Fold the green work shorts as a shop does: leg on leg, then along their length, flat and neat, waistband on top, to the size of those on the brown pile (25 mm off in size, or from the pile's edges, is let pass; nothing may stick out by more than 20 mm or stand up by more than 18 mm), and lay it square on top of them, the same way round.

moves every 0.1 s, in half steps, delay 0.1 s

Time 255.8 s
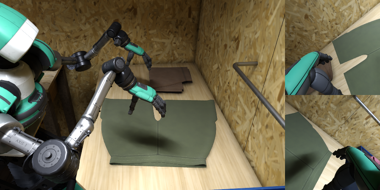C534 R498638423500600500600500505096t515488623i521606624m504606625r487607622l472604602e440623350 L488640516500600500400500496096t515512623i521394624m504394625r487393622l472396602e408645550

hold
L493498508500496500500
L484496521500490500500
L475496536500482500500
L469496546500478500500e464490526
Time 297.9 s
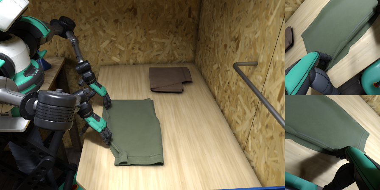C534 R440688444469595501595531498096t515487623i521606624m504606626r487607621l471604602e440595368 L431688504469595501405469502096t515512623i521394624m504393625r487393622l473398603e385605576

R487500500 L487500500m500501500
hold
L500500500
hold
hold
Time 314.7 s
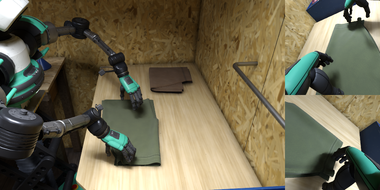C534 R470686415495600500600505498072t515504624i521590626m504592625r487590621l473589609e425593345 L476673487495600505432493573085t515503625i521403626m504403626r488403622l472402606e409603565

R507498497500494500500t500505500i500495500m500495500r500495500l500497500
R507500497500494500500t500502500i500499500m500499500r500496500l500496500e496504495
R507500497500494500500t500512500i500494500m500497500r500495500l500496500e496506495
R508500498500494500500t500503500i500497500m500497500r500497500e496506495 Le502496499
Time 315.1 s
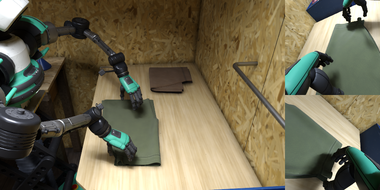C534 R472685415495600500600505501062t515509624i521585625m504586625r487585621l473586609e424593344 L476673487495600505432493573085t515503625i521403626m504403626r488403622l472402606e409603565

R510498497499494498500t500504500i500495500m500495500r500495500l500496500
R507498497499494498500t500502500i500495500m500495500r500496500l500496500
R505502497499492498500t500504500i500495500m500495500r500495500l500495500
R508500498502492499500t500504500i500495500m500495500r500496500l500496500e491508491
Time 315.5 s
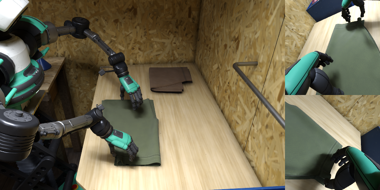C534 R473685414496600500600504505052t515514624i521580626m504582625r487580621l473582609e423594343 L476673487495600505432493573085t515503625i521403626m504403626r488403622l472402606e410602565

R507500497502494499500t500504500i500495500m500495500r500495500l500496500
R507500497500494500500t500504500i500495500m500495500r500496500l500496500
R508498498499494498500t500504500i500495500m500495500r500496500l500496500
R508498498499494498500t500504500i500496500m500495500r500496500l500496500
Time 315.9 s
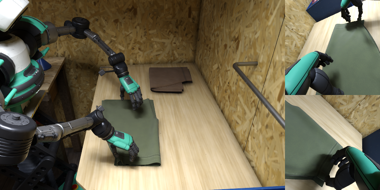C534 R475686414496600500599504511039t515520624i521573626m504575625r487573622l473575609e422595342 L476673487495600505432493573085t515503625i521403626m504403626r488403622l472402606e410602565

R507500497502494499500t500504500i500496500m500495500r500495500l500496500
R507500497500494500500t500504500i500496500m500495500r500496500l500496500
R507500497500494500500t500504500i500496500m500495500r500496500l500495500
R508498498499494498500t500504500i500496500m500495500r500496500l500496500
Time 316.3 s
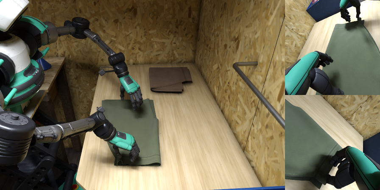C534 R476686413497600500599503515028t515525624i521567626m504569625r487568621l473570609e422594342 L476673487495600505432493573085t515503625i521403626m504403626r488403622l472402606e410602565

R507504497t500504500l500497500e496510495
R504512500500498500500t500508498i500495499m500498499r500497500l500498500
R502520499t499500500i500499500m500499500r500499500l500499500
R501520502t500501500i500499500r500498500l500498500
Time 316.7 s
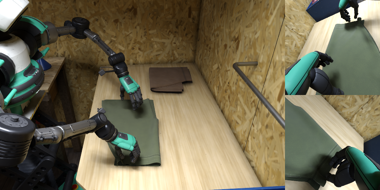C534 R478687413497600499598503518018t515530624i521563625m504564625r487564622l472566609e422596342 L476673487495600505432493573085t515503625i521403626m504403626r488403622l472402606e410602565

R502520499t501507499i500496499m500498500
R503518501t500502500i500498500m500497500r500498500l500498500
R503518501t500502500i500498500m500499500
R501518502t500507498i500496499m500497499
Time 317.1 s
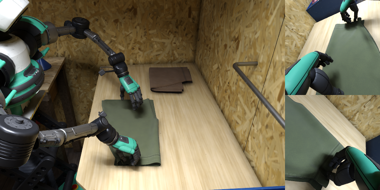C534 R478691413497600499598503518010t516535623i521559625m504562625r487562622l472564609e423598343 L476673487495600505432493573085t515503625i521403626m504403626r488403622l472402606e410602565

R500514500t500506498i500497499m500498499
R497506499t500501500i500501500m500501500r500501500l500501500
R493502499t500491502i500507501m500505501r500504500l500504500
R492502497t500492502i500505501m500503501r500502500l500502500
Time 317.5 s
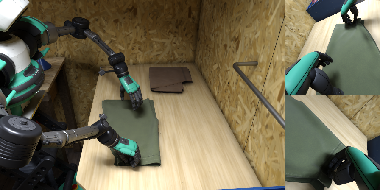C534 R479693413497600499598503518005t515539622i521557624m504560624r487561621l472563609e423599343 L476673487495600505432493573085t515503625i521403626m504403626r488403622l472402606e410602565

R492502497500500500500t500487502i500510501m500507501r500506500l500506500
R492502497t499492501i500506501m500503500r500501500l500501500
R492502497t499488501i500511501m500508500r500505500l500505500
R493502499t500492501i500507501m500504500r500501500l501500500
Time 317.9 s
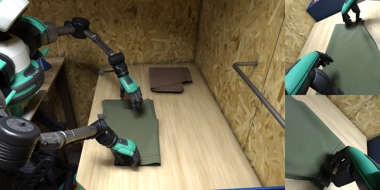C534 R477693413498600500598502518021t515529624i521564625m504566625r487566622l472568609e422599343 L476673487495600505432493573085t515503625i521403626m504403626r488403622l472402606e410602565

R493502499t500487500i500512500m500508500r500506500l500505500
R495502498t500493500i501508500m500503500r500502500l500502500
R495504498t500489499i501513500m500506500r500506500l500507500
R493502499m500503500r500504500l500504500
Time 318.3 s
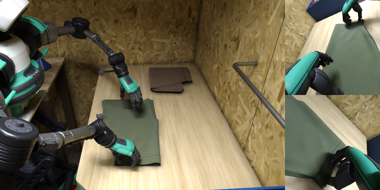C534 R476693413498600500598502518038t515520624i521573625m504573625r487571622l472572609e422599342 L476673487495600505432493573085t515503625i521403626m504403626r488403622l472402606e410602565

R492502497t501490499i500511500m500507500r500506500l500506500
R492502497t501493500i500510500m500506500r500505500l500505500
Rt501493500i500509500m500507500r500505500l500505500
R495502498t500496500i500508499m500507500r500506500l500506500
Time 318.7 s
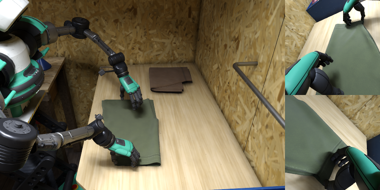C534 R475693413498600500598502518054t515511623i521581625m504579625r487576622l472578609e421599341 L476673487495600505432493573085t515503625i521403626m504403626r488403622l472402606e410602565

R495502498t500502500l500504500
R493502499t500504501i500505500m500504500r500501500l501500500
R495502498i500500501m500500501l500499500
R495500498t500500501i500498501r500502500l500502500
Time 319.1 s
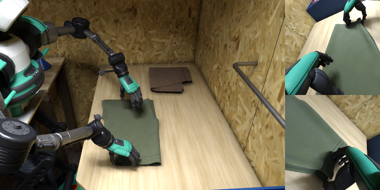C534 R474693412498600500598502518064t515508624i521589624m504586625r487582622l472584609e421599341 L476673487495600505432493573085t515503625i521403626m504403626r488403622l472402606e410602565

R495502498t500498500m500500501r500505500l500505500
R493502499t500497500m500501500r500505500l500505500
R492502497t500496499i500501500m500503499r500506500l500505499
R492502497t500498500i500499500m500502499r500502500l500502499
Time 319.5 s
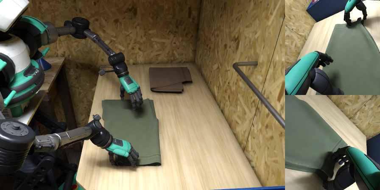C534 R473693412498600500598502518065t515508625i521589625m504587626r487586622l472589609e420599340 L476673487495600505432493573085t515503625i521403626m504403626r488403622l472402606e410602565

R493502499t500495500i500503500m500506499r500505500l500504499
R493502499m500505500
Rm500504500
R497500499i500500501
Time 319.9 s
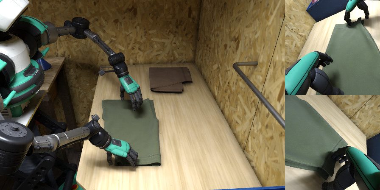C534 R471693412498600500598502518075t515503624i521593625m504592625r487592622l472593608e419600340 L476673487495600505432493573085t515503625i521403626m504403626r488403622l472402606e410602565

Rm500502501
Ri500498501m500501501
hold
R500496500i500497500 L502500499500502500500
R499484503m500499500 L506500499500506500500
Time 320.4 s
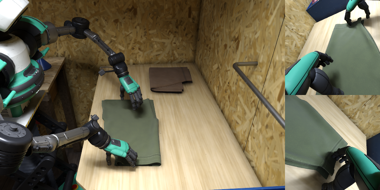C534 R471693412498600500598502518077t515502624i521594626m504594625r487593622l472594608e419600340 L476673487495600505432493573085t515503625i521403626m504403626r488403622l472402606e410602565

R498470505 L512502497498508501500i500499500r500501500
R497462508 L513504496498510501500t500494501i500502500m500502500
R497462508m500499500 L515504495497510499500t500499500i500502500m500501500l500501500
R497464508i500501500 L516504497498512501500t500494501m500501500
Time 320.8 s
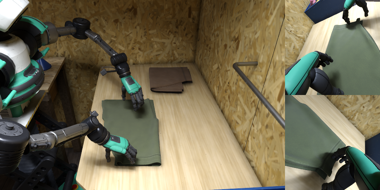C534 R471688413498600500598502518075t515502624i521591626m504593625r487593622l472594608e418598339 L478674486495600505436493577084t515502625i521403626m504403626r488403622l473402606e411603564

R496466511500504500500 L517506494498514501500t500503499i500499499l500499500
R490476525500514500500 L519508493498516501500t500499500i501500500r500501500l499500500
R482486537501524502500t500502500r500499500 L520508495498516501500t500493501i500504501m500503500l500501501
R479492543501528502500t500507501i500498500m500499500 L522506496498516501500t500501500i500501500m500500499r500501500l500501500
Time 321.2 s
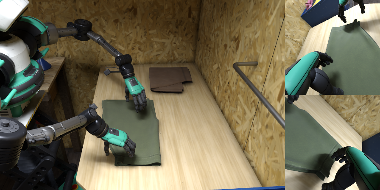C534 R469682415498600500599502514076t515502624i521592626m504592626r487593622l472594608e419596339 L482675485495600504444494583082t515501625i521404625m504404626r488404622l472403606e414604561

R481492543501530502500t499500500i500499500 L524506495498516501500t500497500i500503500m500501500r500501500l500501501
R480492541501530502500t500498500 L523508493498518501500t500505499i500497499
R480492541501528502500l500499500 L523508491498518501500t500497500i500501500m500503500r500501500e522506476
R480492541499528503500 L525506492498518501500t500503499i500499500m500501500l500498499
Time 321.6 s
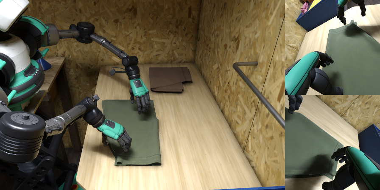C534 R465680424496600501600504493073t515504625i521591626m504592626r487592622l472594608e427598347 L486677484495600503455495589077t515498625i521407626m504405625r488405622l472404607e418607557

R481492543499528503500 L525506492497518499500t500500499i500501500r500502500l500501500
R481492543501528502500 L525508492497520499500t500494500i500504500m500502500
R481492543501528502500i500501500 L525508492498520501500t500501500i500499500m500501500l501500500
R480492541501530502500t500505500i500498500m500498500 L526508494498518501500t500502500i500500499l501503501
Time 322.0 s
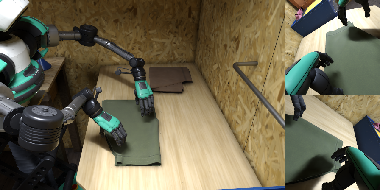C534 R461678433495600502596505473074t515502625i521591626m504592626r487592622l472593608e434600357 L491678482495600502467496594075t515497625i521408626m504407625r488406622l472405607e422609551

R480492541499530503500t500499500i500501500m500500499 L523506493498518501500t500502500i500500499r500501500
R478492542499528503500t500506500i500497500m500498500 L523508493498518501500i500501500l500502501
R478492542501528502500t500499500i500500499m500499500r500499500l501498501 L523506493498518501500m500501500
R480492541501528502500m500500501 L522506494498516501500
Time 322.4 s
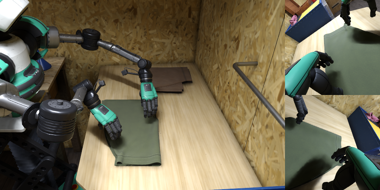C534 R457677441495600503588506453071t515504625i521590626m504590625r487592622l472593608e440604369 L497680480494600502480497598075t515498625i521408625m504408625r488407622l473407608e427612544

R481494540500528500500i500501500m500501500e516502561 L519506493498514501500t500501500i500501500m499500500r500501500
R488500539499528498500l500501500e516490566 L519506493498514501500t500495500i500504500m500501500
R494504538499526498500e514484566 L518506496498514501500t500501500i501500500m500501500
R496508538499526498500e511486564 L515506495498512501500t500496500i500502500m500502500
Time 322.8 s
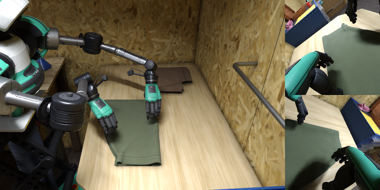C534 R454676448495600504578506438072t515504625i521590625m504590626r487591622l473591609e443605382 L500681479493600501490499599075t515498625i521409625m504408625r488408622l473407608e431614535

R496508538499526498500e507492561 L515504495500512500500t500501500i500499500m500501500r500501500
R496506538500526496500 L513502496500510500500
R495506536500526496500 L509502496500508500500
R495508536498526496500e497504555 L505502497
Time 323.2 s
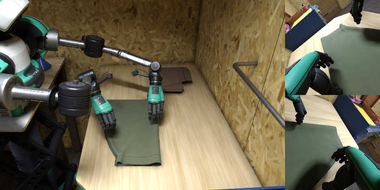C534 R453678457499600504564504423072t515504625i521590625m504591625r487591622l473592608e445604394 L504683478493600500500500600071t515496625i521410625m504410625r488409622l473407608e434614526

R496508538499526498500e496496557 L502500499
R497508539501526497500e493508554
R496508538500526496500e488532544
R495508536498526496500e484546541
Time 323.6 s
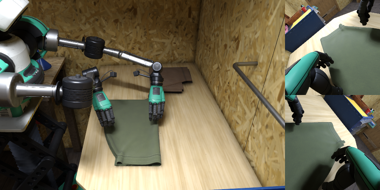C534 R452679465502600504548503412072t515504625i521590625m504591625r487591622l473592608e444605406 L505683478493600500502500600072t515497625i521409625m504410625r488409622l473407608e435614524

R495508536498526496500e480550541
R495510536501526497500e478544542
R495508536500526496500e479528543
R495508536500526496500e480514547
